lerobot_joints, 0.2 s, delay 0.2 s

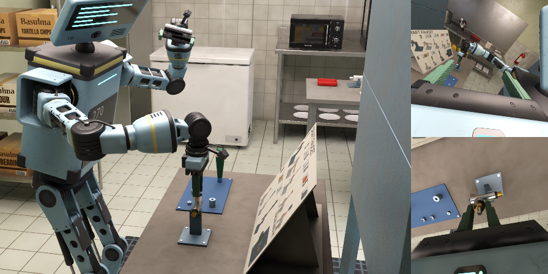R joints 93 47 -76 77 -98 95 29, 549 -351 143, 0 0 -100, 0 -100 0, 26. L joints 68 48 -3 126 -64 67 12, 337 168 506, 21 -97 -12, -94 -23 25, 110. Torso joints 499. Base. Camera 875 -1691 823, -21 92 -35, 98 22 1
{"right_j1.pos": 92.7, "right_j2.pos": 47.0, "right_j3.pos": -76.3, "right_j4.pos": 77.4, "right_j5.pos": -97.7, "right_j6.pos": 95.0, "right_j7.pos": 29.1, "right_grip.pos": 24, "left_j1.pos": 68.0, "left_j2.pos": 48.0, "left_j3.pos": -3.5, "left_j4.pos": 126.4, "left_j5.pos": -63.6, "left_j6.pos": 67.4, "left_j7.pos": 11.8, "left_grip.pos": 100, "t1.pos": 498.6, "forward.pos": 0.0, "left.pos": 0.0, "turn_left.pos": 0.0}

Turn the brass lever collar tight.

{"right_j1.pos": 92.7, "right_j2.pos": 47.0, "right_j3.pos": -76.2, "right_j4.pos": 77.4, "right_j5.pos": -97.8, "right_j6.pos": 95.1, "right_j7.pos": 31.1, "right_grip.pos": 0, "left_j1.pos": 68.0, "left_j2.pos": 48.0, "left_j3.pos": -3.5, "left_j4.pos": 126.4, "left_j5.pos": -63.6, "left_j6.pos": 67.4, "left_j7.pos": 11.8, "left_grip.pos": 100, "t1.pos": 498.6, "forward.pos": 0.0, "left.pos": 0.0, "turn_left.pos": 0.0}
